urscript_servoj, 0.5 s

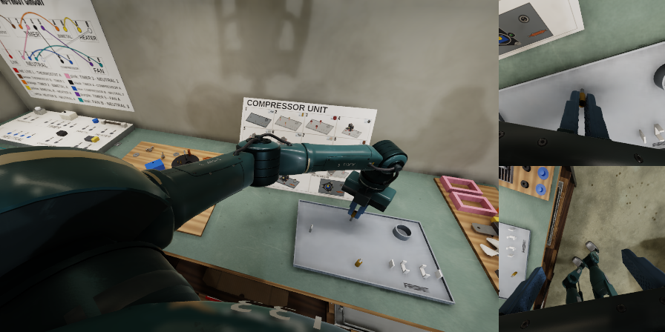R joints 137 72 -125 118 -73 93 77, 367 -331 281, 0 0 -100, -57 -82 0, 110. L joints 70 7 -76 51 -113 86 40, 574 58 50, 0 0 -100, -5 -100 0, 9. Torso joints 477. Base. Head 41 41. Camera 92 55 553, 57 49 -66, 65 -76 0
servoj([2.3932, 1.2514, -2.1789, 2.0582, -1.2730, 1.6278, 1.3434]) # right
rq_move(0) # right
servoj([1.2147, 0.1163, -1.3332, 0.8883, -1.9679, 1.4954, 0.6925]) # left
rq_move(233) # left
set_torso([0.477])
set_base([0.000, 0.000, 0.0000])
set_head([0.7069, 0.7205])

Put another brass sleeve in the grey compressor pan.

servoj([2.3920, 1.2501, -2.1792, 2.0560, -1.2728, 1.6271, 1.3420]) # right
servoj([1.1859, 0.1017, -1.3435, 0.8458, -1.9757, 1.4504, 0.6719]) # left
rq_move(205) # left
set_base([0.000, 0.000, -0.0002])
